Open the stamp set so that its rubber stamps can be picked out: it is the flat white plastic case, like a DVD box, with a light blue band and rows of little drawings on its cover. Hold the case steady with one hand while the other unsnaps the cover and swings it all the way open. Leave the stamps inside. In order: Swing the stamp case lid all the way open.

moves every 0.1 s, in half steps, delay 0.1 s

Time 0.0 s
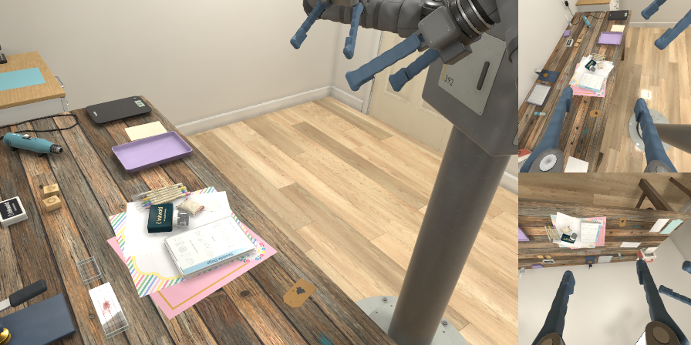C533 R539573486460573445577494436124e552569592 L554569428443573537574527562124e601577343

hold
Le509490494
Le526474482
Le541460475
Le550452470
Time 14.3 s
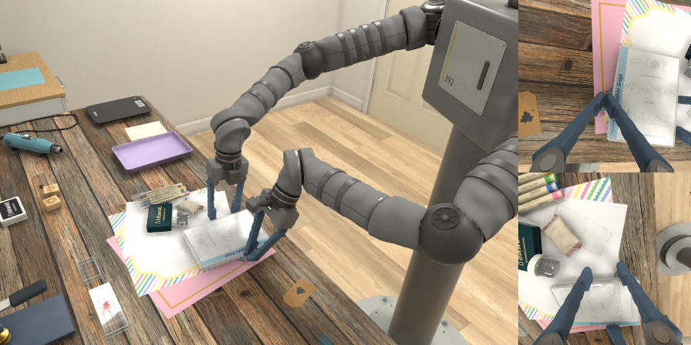C533 R483680468491599494588511547050e540595535 L500680430460590485452493587000e580610376

R523498463494498499500 L490504535
R525496462492498501500
R526496460489498504500 L491506537
R526494460489496506500 L491506537
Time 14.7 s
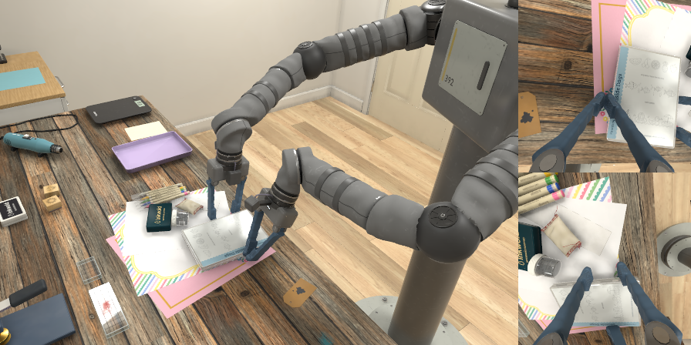C533 R483680468489599494588512546050e540595536 L500680430460590484452494587000e579610377

R524494460488496508500 L491508537
R524494460486496510500
R524494460484496511500
R526494460484496511500
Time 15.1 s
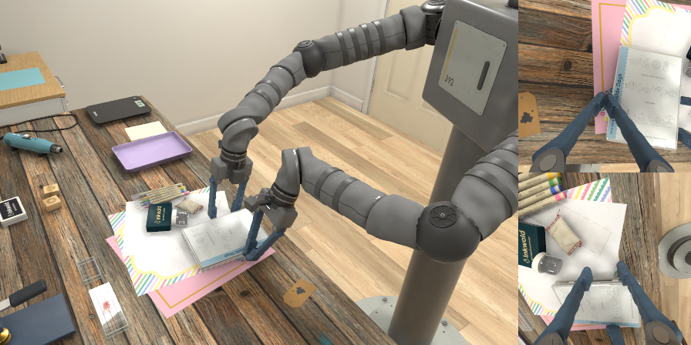C533 R483679468482598491587520546051e540596541 L500680430460590484452494587000e579610377

R524494460486496510500 L491506537
R521494463487492506500 L494504533
R518494469487486502500 L495504530
R512494476490478500500 L498502522
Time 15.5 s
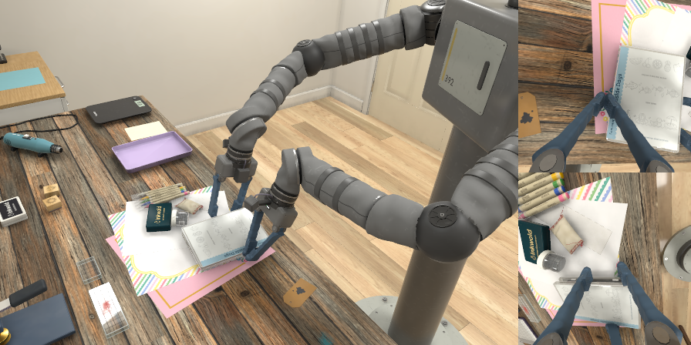C533 R483679468477596488585526546051e541597545 L500680430460590484452494587000e579610377

R509496483492472499500 L501500514
R508496489493470495500 L503500509
R510494492491472492500 L502500500
R510486492488476490500
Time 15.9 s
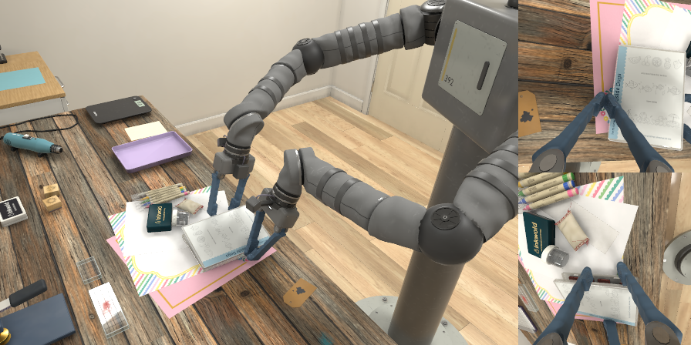C533 R482677468480596481579528555050e541597548 L501680430459590486453492588000e580610376

R510480490482482487500 L498500500
R511474486477490482500 L498500502
R513472484473498479500 L498500502
R518472481472506475500 L500500500
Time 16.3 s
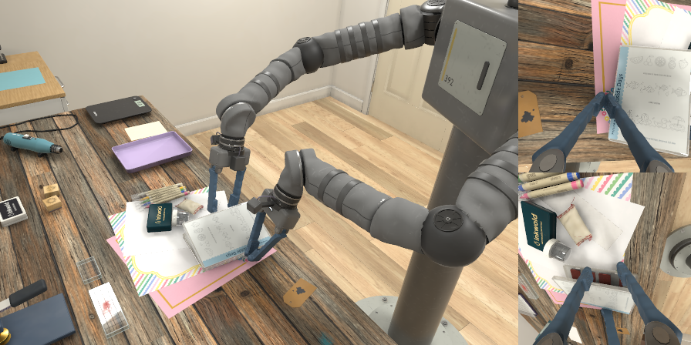C533 R482673467489595469578527556050e541597551 L501680430459590487452492587000e581610375

R520472479468514474500
R516470479467520478500e515532527 L500500498
R509466481464526483500 L501500496
R507466481464524498500 L503500494
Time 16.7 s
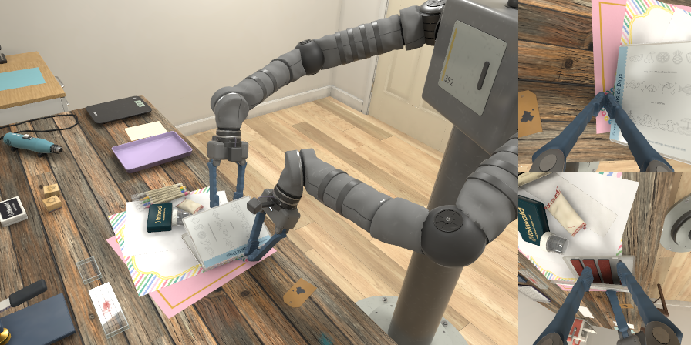C533 R485668464497588453586526544049e543601555 L501680430459590487452491587000e581610375

R504464478464520510500
R502460478468514521500 L503500496
R502458476475510524500
R505458474484502523500 L501500496
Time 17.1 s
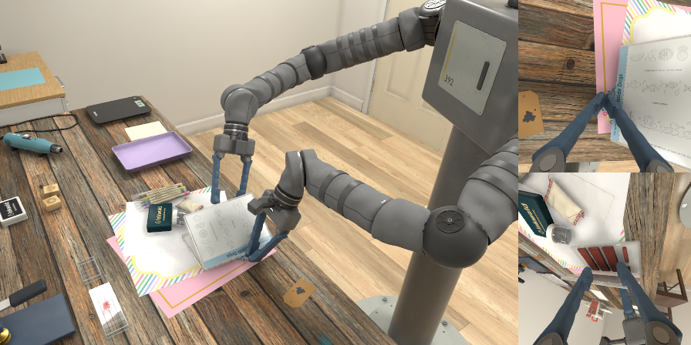C533 R486662460485578439587539529049e548608564 L501680429459590487452491587000e581610374

R509460471494492521500
R514464466502480521500
R516466466506472521500 L502500498
R515476474505476517500
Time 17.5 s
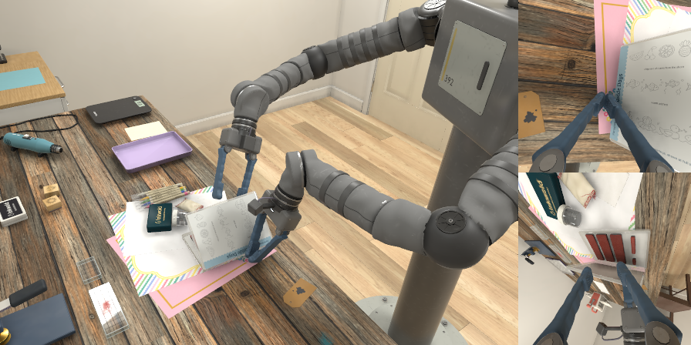C533 R488656455481575437579550535049e548606565 L502680429459590487452491587000e581610374

hold
L500500500
hold
R500500498
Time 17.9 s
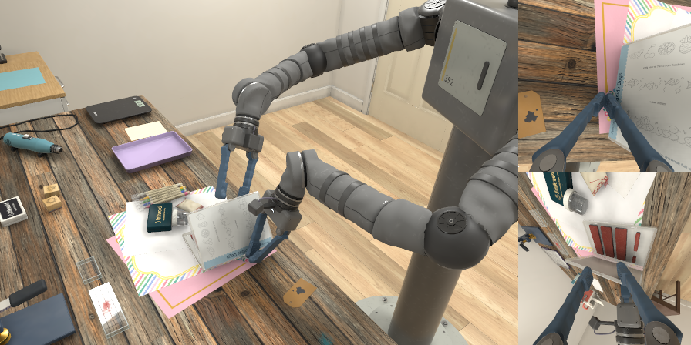C533 R489654453481575436574553541049e547605564 L502680429459590487452491587000e581610374

hold
hold
hold
hold
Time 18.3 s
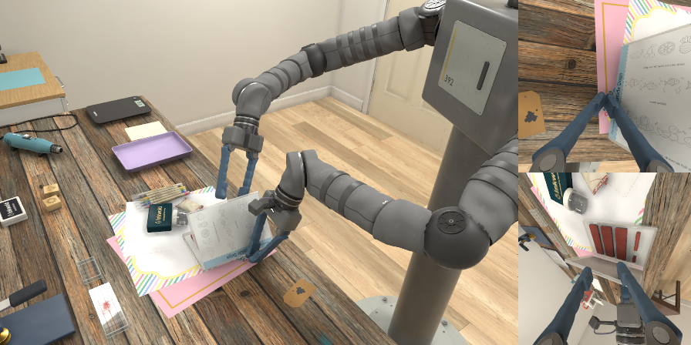C533 R489654453481575436574553541049e547605564 L502680429459590487452491587000e581610374

hold
Le507518505
Le520540512
L500500502e531562520
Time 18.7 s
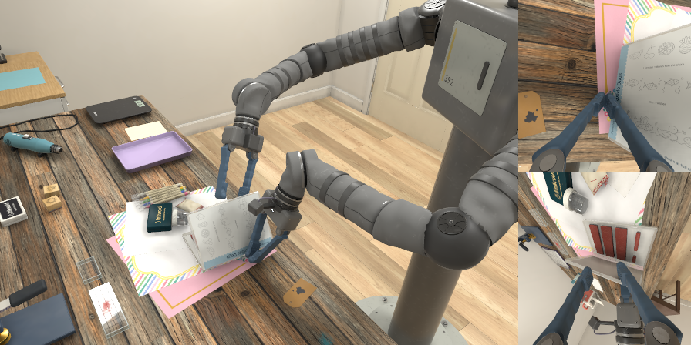C533 R489654453481575436575553541049e547605564 L502680429459590487452491587000e582612375

Le536572527
Le539574533
Le540574540
Le539572546
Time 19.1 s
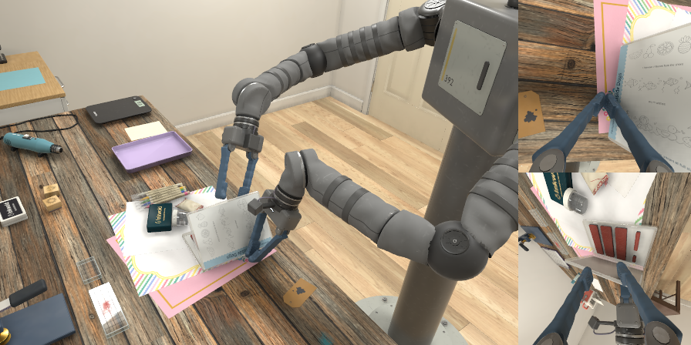C533 R489654453481575436575553541049e547605564 L502680429460591487452491587000e588624380

R500500500502498500500 L506500499498500502500e541566544
R501498496506492503500 L526494505497500508500e544556526
R503498492511484506500 L547488510494498513500
R506498491513478508500 L564482518491498517500
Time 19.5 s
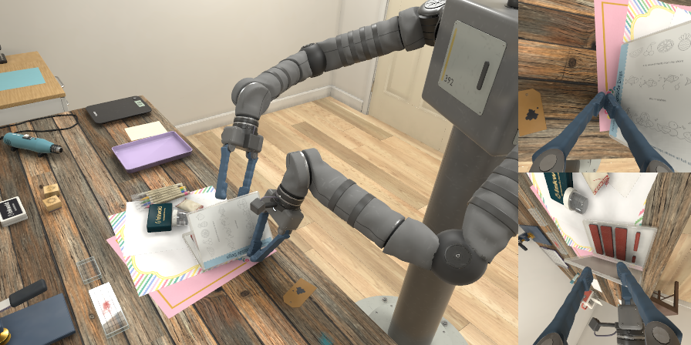C533 R489654453483576437572553544049e546604563 L505679430457589486452491587000e595634385

R506498491515476509500 L571482525489498518500
R506498491515476509500 L574484538488498520500
R506496489513474508500 L574486552488496522500
R506498491513474508500 L565488567486496524500
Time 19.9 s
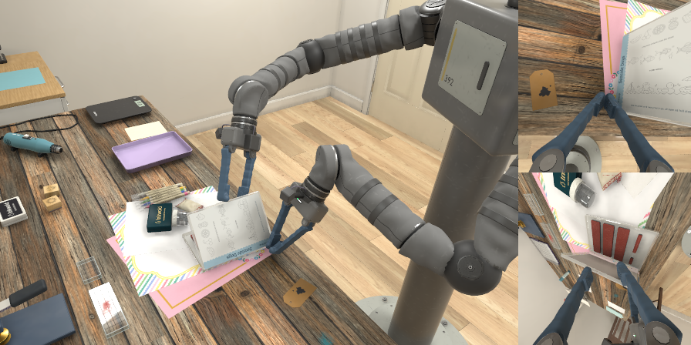C533 R490654451487580442563552558049e544600559 L517677435448583480452491587000e603639385

R506498491513474506500 L542490581486496524500
R506498491511476506500 L499490585486498524500
R508498491511476504500 L455492581488498524500
R507500493509476504500 L425496558488498520500
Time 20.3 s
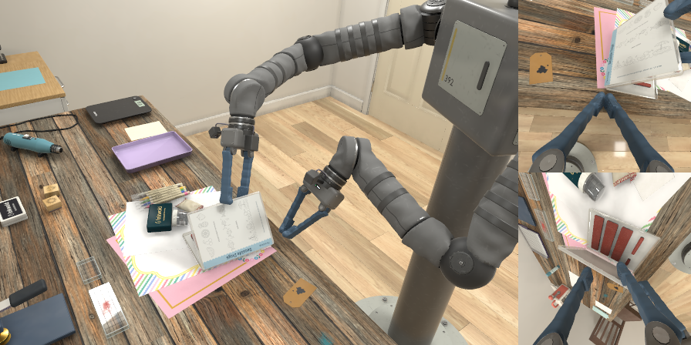C533 R491654450492583446551550570049e542596555 L519675448437573473452491587000e603644396

R507498493509476504500 L417500534491498515500
R507500493509476506500 L425506511494500509500
R507498493509474506500 L437510501
R510498492511472506500 L456518498
